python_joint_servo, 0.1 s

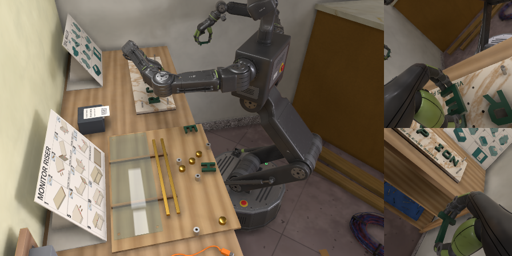R joints 88 71 -80 102 101 -62 -16, 488 -296 110, 0 0 -100, 71 71 0, 52, tips 15 13 124, 24 79 126, 7 80 125, -10 43 56, -22 42 51. L joints 85 40 -77 69 121 -100 -89, 491 209 93, -1 -1 -100, 55 83 -1, 52, tips 15 -13 124, 23 -79 125, 6 -80 125, -10 -43 56, -22 -42 51. Torso joints 328. Base. Camera -381 1338 984, 38 -66 -65, -86 -51 1
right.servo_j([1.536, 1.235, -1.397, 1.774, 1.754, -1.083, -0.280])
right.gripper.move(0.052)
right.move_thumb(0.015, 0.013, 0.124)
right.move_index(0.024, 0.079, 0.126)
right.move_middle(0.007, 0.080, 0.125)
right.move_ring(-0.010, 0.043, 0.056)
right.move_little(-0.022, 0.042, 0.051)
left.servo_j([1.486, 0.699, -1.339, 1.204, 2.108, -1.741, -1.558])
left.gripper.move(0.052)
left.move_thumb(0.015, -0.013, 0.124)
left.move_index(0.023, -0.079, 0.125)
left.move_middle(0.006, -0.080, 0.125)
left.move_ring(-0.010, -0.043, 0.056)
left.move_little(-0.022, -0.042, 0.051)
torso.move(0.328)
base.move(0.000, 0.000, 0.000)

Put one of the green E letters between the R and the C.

right.servo_j([1.538, 1.234, -1.396, 1.774, 1.755, -1.086, -0.280])
right.gripper.move(0.037)
right.move_thumb(0.017, 0.043, 0.118)
right.move_index(0.023, 0.063, 0.123)
right.move_middle(0.006, 0.065, 0.122)
right.move_ring(-0.010, 0.042, 0.056)
right.move_little(-0.021, 0.042, 0.051)
left.servo_j([1.490, 0.680, -1.365, 1.115, 2.081, -1.880, -1.775])
left.gripper.move(0.037)
left.move_thumb(0.017, -0.043, 0.118)
left.move_index(0.023, -0.063, 0.123)
left.move_middle(0.005, -0.066, 0.121)
left.move_little(-0.021, -0.041, 0.052)
torso.move(0.327)
